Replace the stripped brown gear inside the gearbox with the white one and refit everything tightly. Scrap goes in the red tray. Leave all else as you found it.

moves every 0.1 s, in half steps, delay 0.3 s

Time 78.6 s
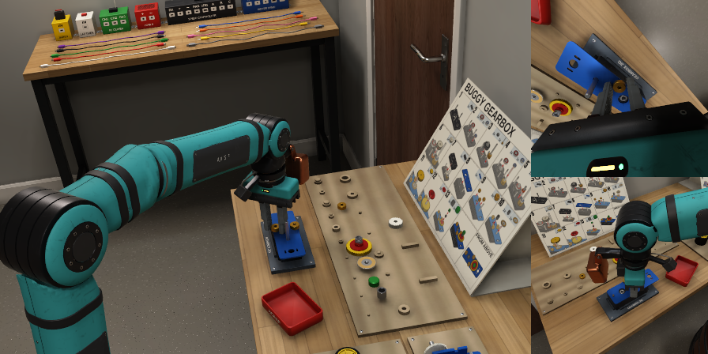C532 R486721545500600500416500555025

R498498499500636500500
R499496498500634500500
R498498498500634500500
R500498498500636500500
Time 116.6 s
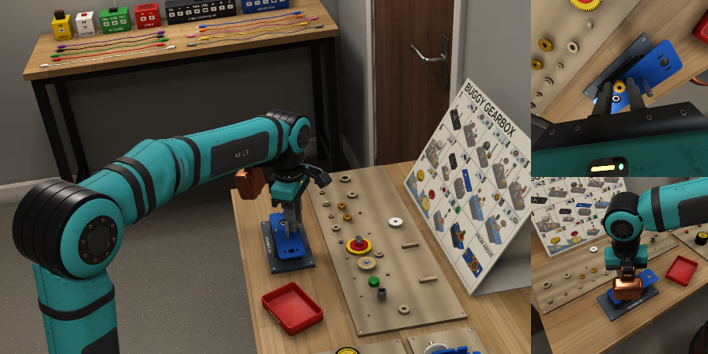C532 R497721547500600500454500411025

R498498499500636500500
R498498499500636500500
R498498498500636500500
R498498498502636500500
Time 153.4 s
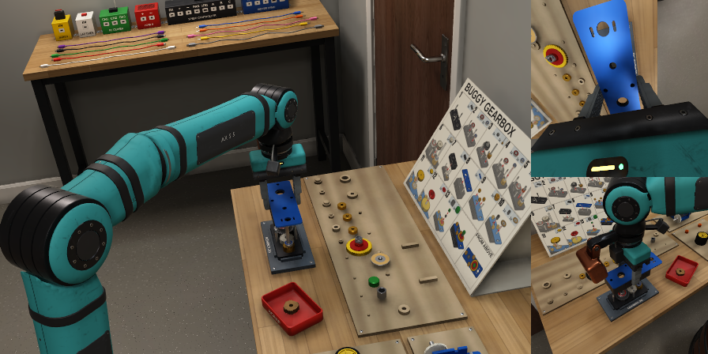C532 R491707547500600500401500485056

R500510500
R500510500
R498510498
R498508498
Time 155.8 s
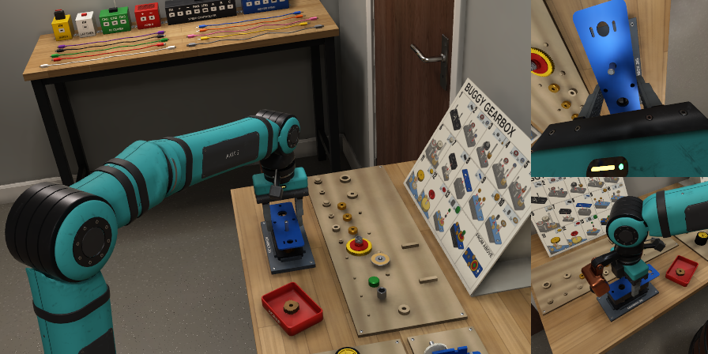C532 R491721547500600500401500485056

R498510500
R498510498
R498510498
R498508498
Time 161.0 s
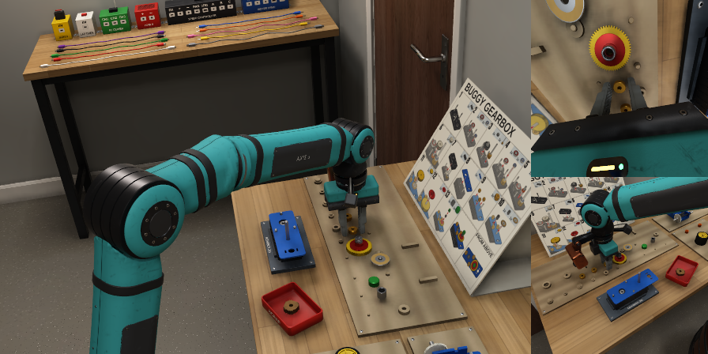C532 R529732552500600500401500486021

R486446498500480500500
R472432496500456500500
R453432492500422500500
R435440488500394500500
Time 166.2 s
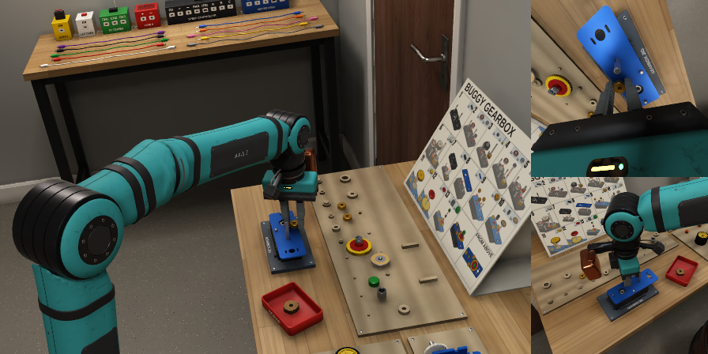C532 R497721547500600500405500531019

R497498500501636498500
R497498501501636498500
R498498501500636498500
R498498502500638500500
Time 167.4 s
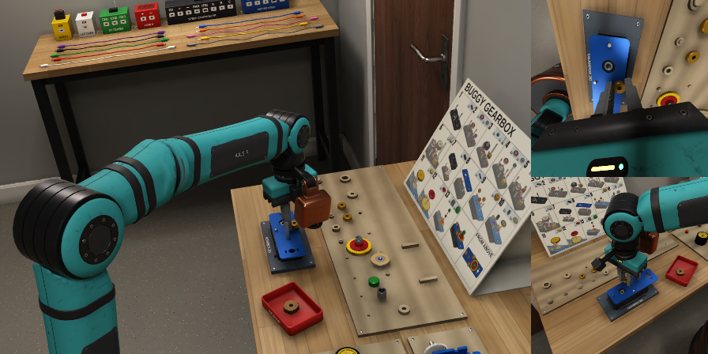C532 R497721547500600500593500538019

hold
R498498501500510500500
hold
hold
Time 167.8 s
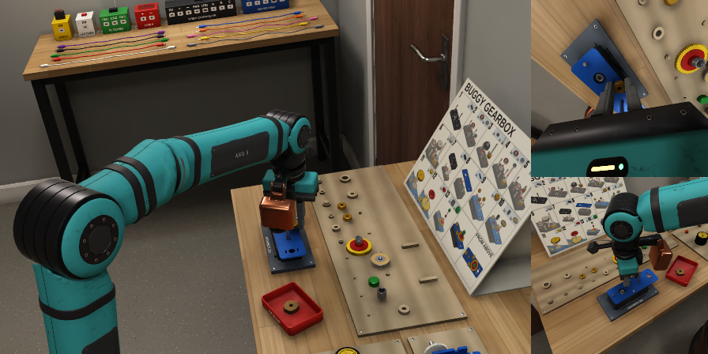C532 R497721547500600500595500468019

R497498499500456500510
R497498497500410500506
R497498497500376500500
R497496496500366500500
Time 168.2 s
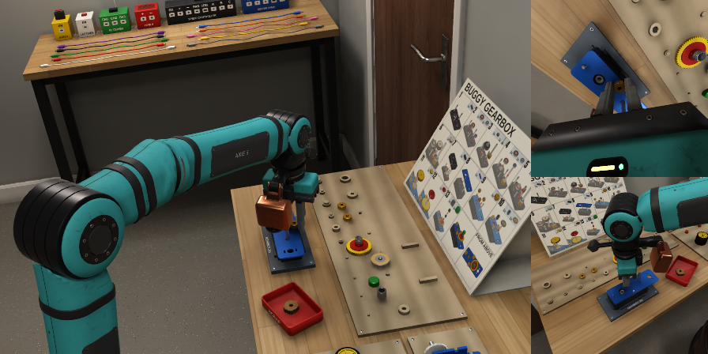C532 R497721547500600500594500467019

R498496498500364500500
R498496499500364500500
R498498499500364500500
R498498499500364500500
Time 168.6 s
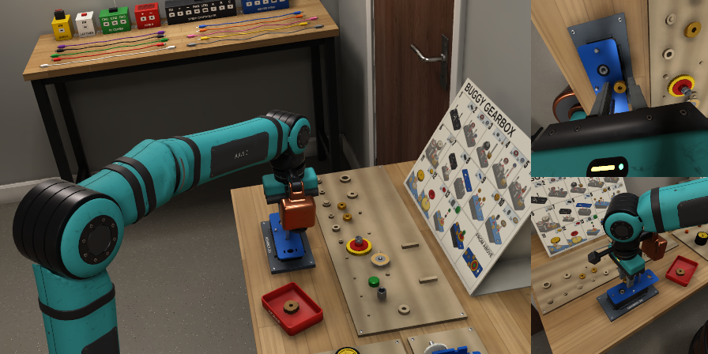C532 R497721547500600500597500526029

R499498498500364500500
R499498498500364500500
R498498499500364500500
R498498498502366500500
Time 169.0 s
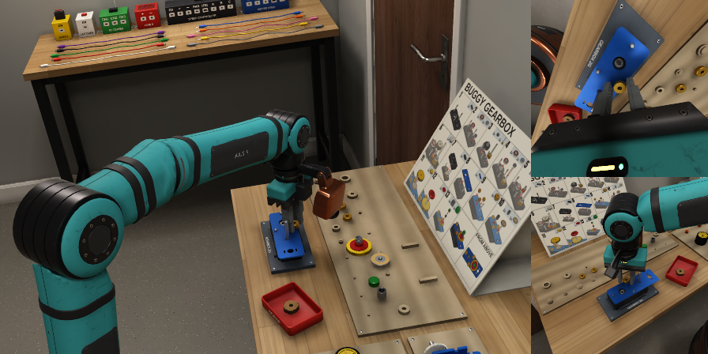C532 R497721547500600499547501588025

R498496498502366500500
R499496497502364501500
R498496499500364500500
R498498499500364500500
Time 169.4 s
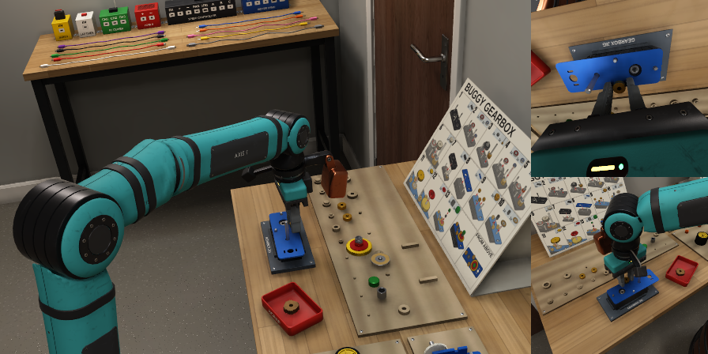C532 R496721547500600500459500591025

R499498498500364500500
R499498498500364500500
R500496498500364500500
R498496500500366500500
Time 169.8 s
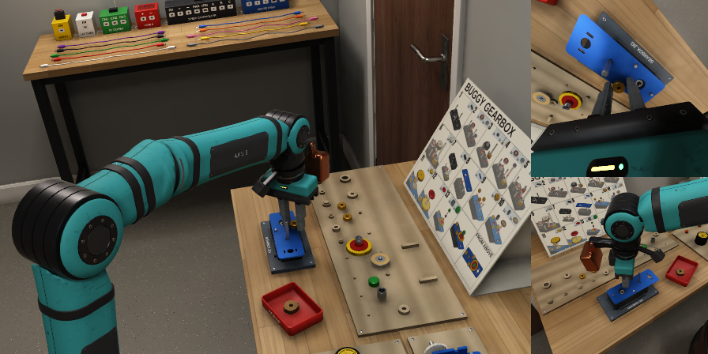C532 R496721547500600500406500533025

R498498500500366500500
R498498499499364502500
R498498499499364502500
R499498499499364501500
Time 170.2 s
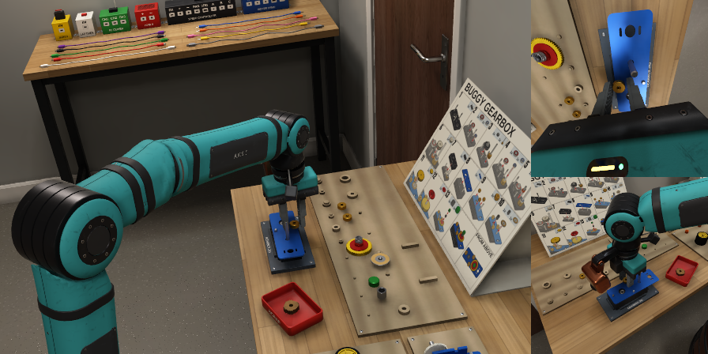C532 R497721547501600500407500464025

R499498498500364500500
R499498498500364500500
R500498498500364500500
R498498500500366500500
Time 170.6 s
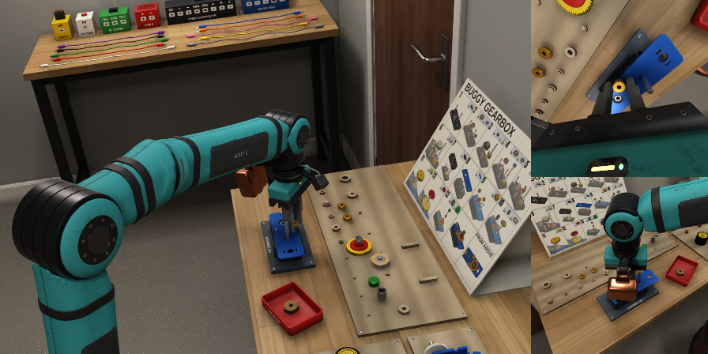C532 R496721547500600500462500408025

R498498500500406500474
R498496499500490500500
R498496499500570500500
R498496499500618500500
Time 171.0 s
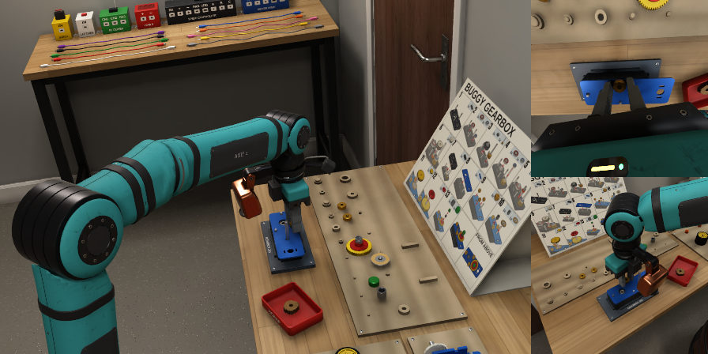C532 R497721547500600500541500409025

R498496499500634500500
R498496499500636500500
R498496500500636500500
R498496498500636500500
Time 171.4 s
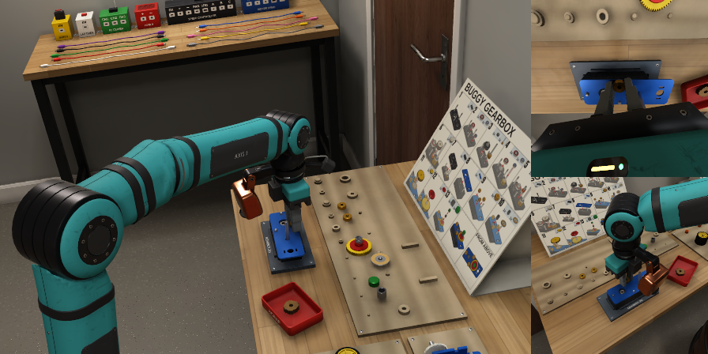C532 R497721547500600500525500403019

R497496499500636500500
R499496498500636500500
R497496497500636500500
R497496498501636498500
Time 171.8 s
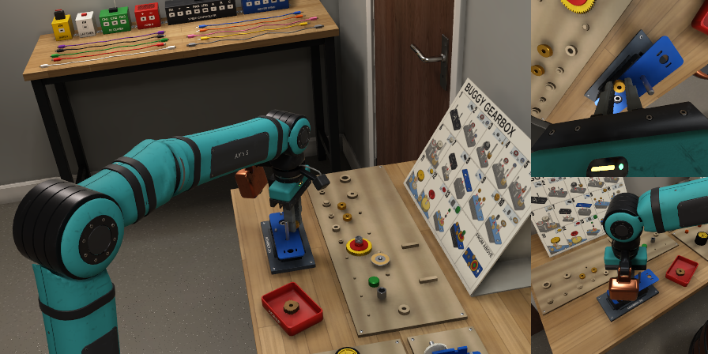C532 R497721547500600500447500415019

R497496497501634498500
R496496497500634500500
R498498498500636500500
R497498496500636500500
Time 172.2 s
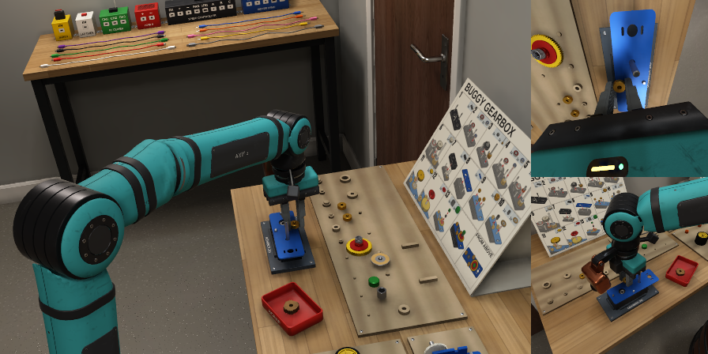C532 R497721547500600500400500491019

R497498497500636500500
R496498498500636500500
R496498499500636500500
R497498498500636500500
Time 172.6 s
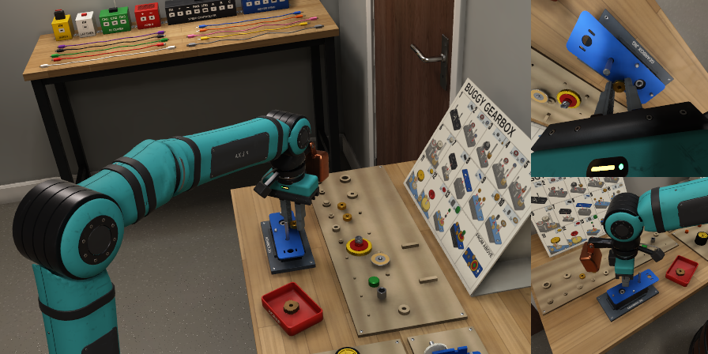C532 R497721547500600500424500565019

R496498499500636500500
R496498499500636500500
R496498498500634500500
R496498499500634500500
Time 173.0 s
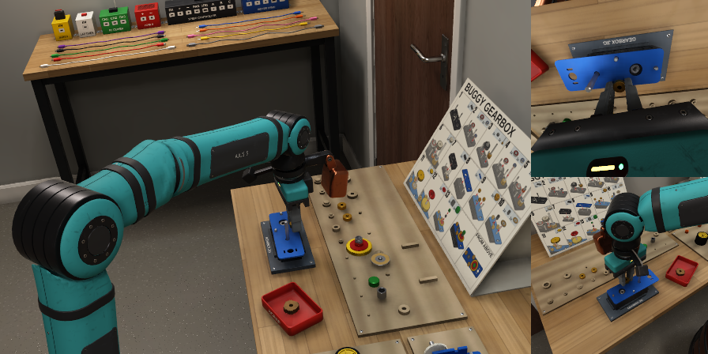C532 R497722547501600500485500599019

R496498500501636502500
R496498501501636502500
R496498499502636501500
R496498500500636500500
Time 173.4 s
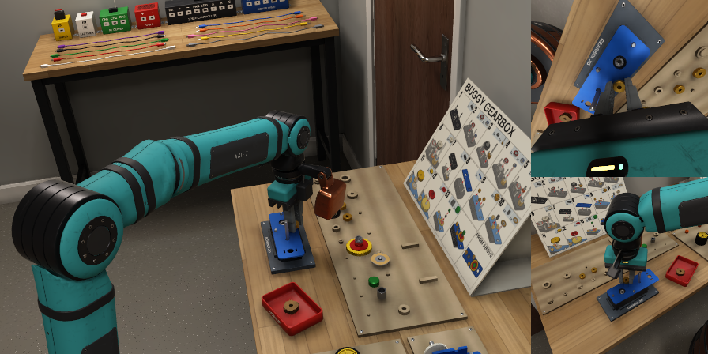C532 R497722547501600500569499572019

R496496501500632500500
R496496500500598500500
R496496500500556502500
hold
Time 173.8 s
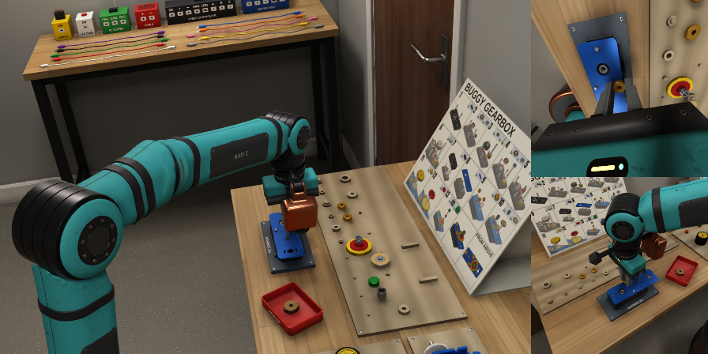C532 R497722547501600500600499499019

hold
hold
hold
R497498499500500500500
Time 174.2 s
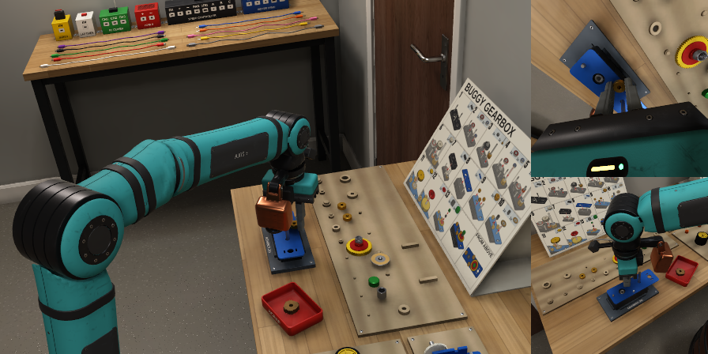C532 R497722547500600499594500466019

hold
hold
hold
R497498499500500500500
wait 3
R497498499502460499510
R498496501502422499506
R500496500500390500500
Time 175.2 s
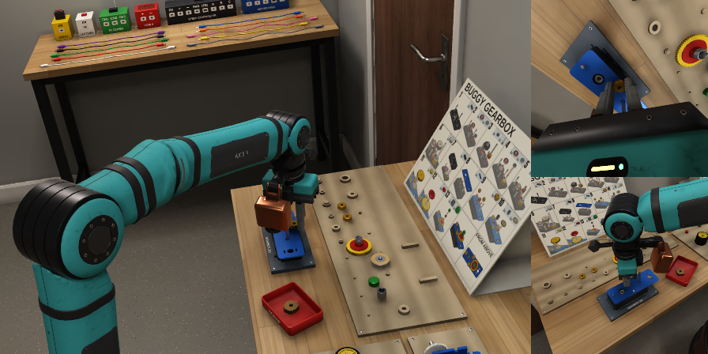C532 R497722547500600499594500465019

R500496500500376500500
R498498498500370500500
R498498498500366500500
R499498497500364500500
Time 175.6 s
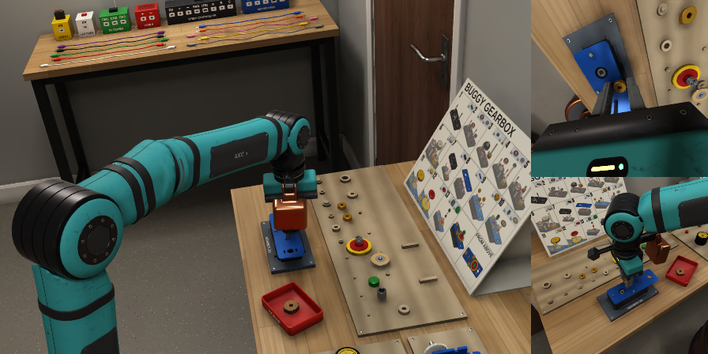C532 R497721547500600500600500509025

R498498499500364500500
R499498499500364500500
R497496499500364500500
R497496499500364500500
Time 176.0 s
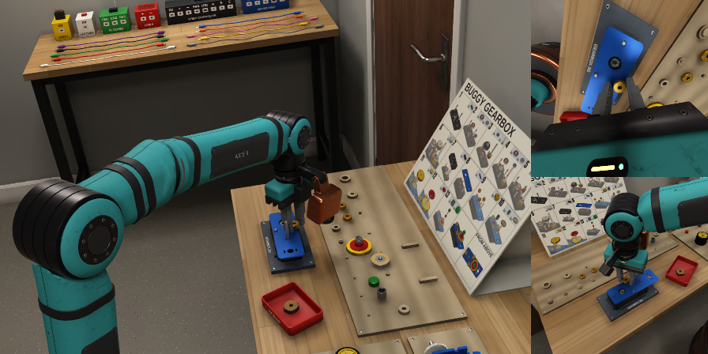C532 R497722547500600500563500578025

R498498498500364500500
R498498498500366500500
R499498498502366500500
R498498499502364501500
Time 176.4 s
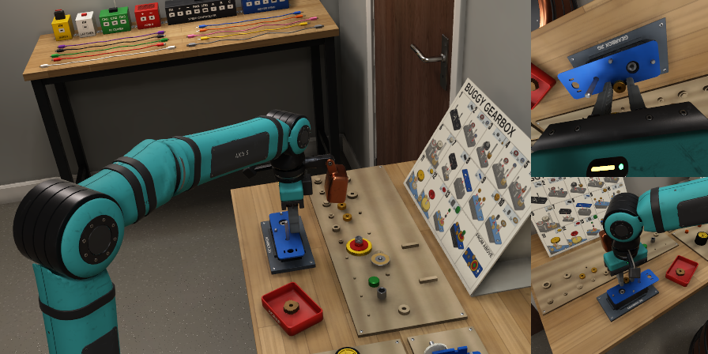C532 R497721547500600499476501597025

R498498499500364500500
R499498499500364500500
R499496498500364500500
R499496498500364500500
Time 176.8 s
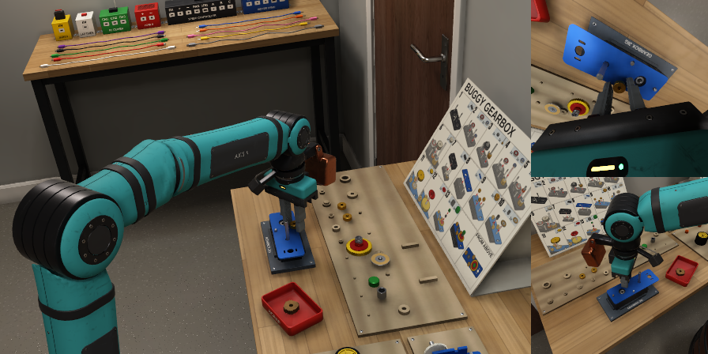C532 R497722547500600500419500559025

R500496498500364500500
R500498500500364500500
R498498499499366502500
R498498499499366502500
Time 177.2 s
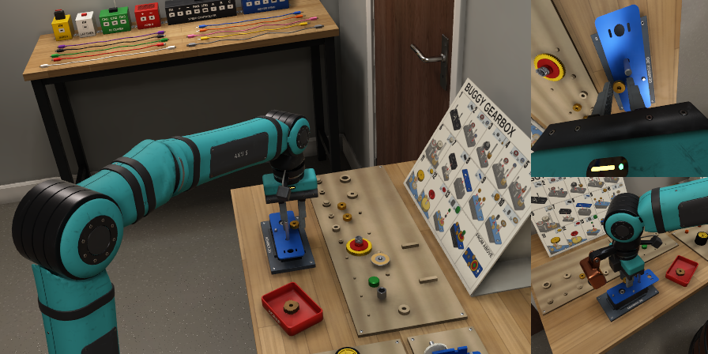C532 R497721547501600500404501471025

R498498499499364502500
R499498498500364500500
R499498498500364500500
R499498498500364500500
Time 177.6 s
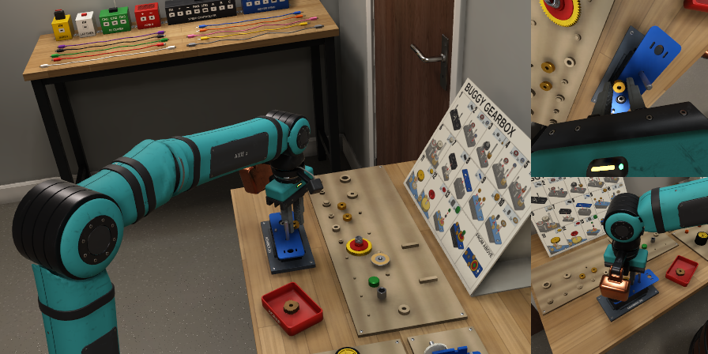C532 R497722547500600500454500411025

R498496498500364500500
R498496500500380500474
R498498499500454500500
R498498499500540500500
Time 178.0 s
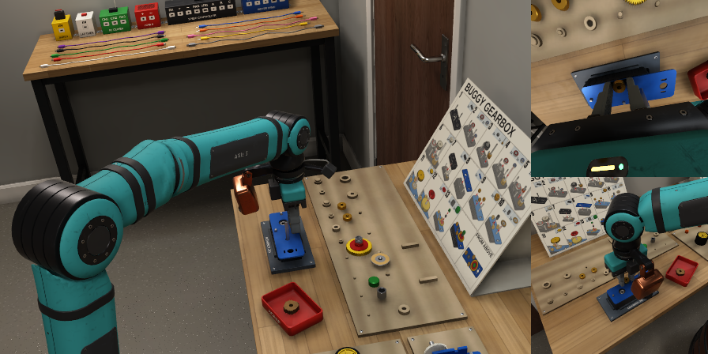C532 R497722547500600500534500406025

R498498499500604500500
R498498499500630500500
R499498497500636500500
R498498498500636500500
